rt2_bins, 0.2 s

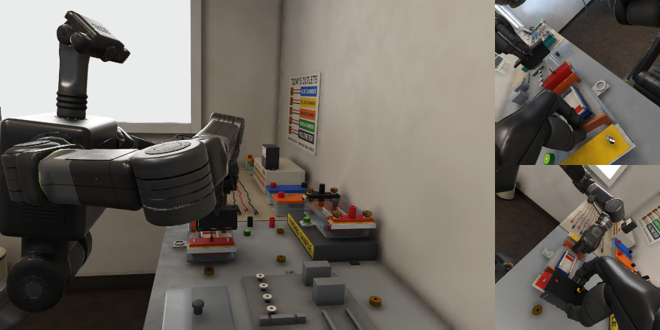R 368 -38 168, 0 0 -100, 0 100 0, 37, tips 14 21 124, 23 72 125, 6 73 125, -10 43 56, -22 41 51. L 356 191 52, 0 1 -100, 7 100 1, 0, tips 15 -37 125, 23 -51 126, 6 -53 125, -10 -40 64, -21 -39 58. Base. Camera 326 -903 442, 13 97 -19, 99 -13 3

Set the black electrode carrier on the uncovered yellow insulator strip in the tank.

0 128 128 128 128 128 128 197 128 128 128 128 128 128 128 128 128 128 128 128 128 128 128 128 128 135 128 128 128 255 128 129 128 128 128 128 128 128 128 128 128 126 128 128 127 128 128 128
